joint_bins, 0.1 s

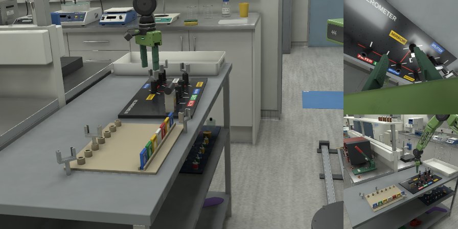R joints 14 52 100 0 28 -40, 862 -198 131, 0 0 -100, 44 -90 0, 62. Torso joints 849. Base. Camera 1110 1605 546, -17 -93 -32, -98 19 -6

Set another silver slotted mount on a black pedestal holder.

128 128 128 128 128 128 153 128 135 141 137
